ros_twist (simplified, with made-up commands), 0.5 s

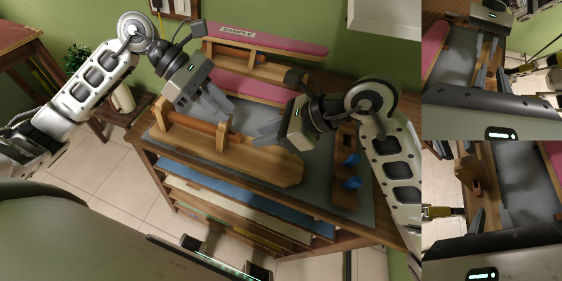R 397 12 877, 3 62 -79, 100 -4 1, 30. L 378 97 946, -3 -82 -58, -100 4 0, 22. Base. Head 21 55. Camera 108 26 1230, 54 21 -82, 36 -93 0

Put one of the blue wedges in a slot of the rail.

right_twist: {linear: {x: 0.034, y: -0.219, z: 0.045}, angular: {x: 0.33, y: -0.02, z: 0.00}}
right_gripper: {position: 0.038}
left_twist: {linear: {x: -0.008, y: -0.189, z: 0.011}, angular: {x: 0.12, y: -0.01, z: 0.00}}
left_gripper: {position: 0.035}
cmd_vel: {linear: {x: 0.000, y: 0.000}, angular: {z: 0.000}}
head: {pan: 0.00, tilt: 0.00}
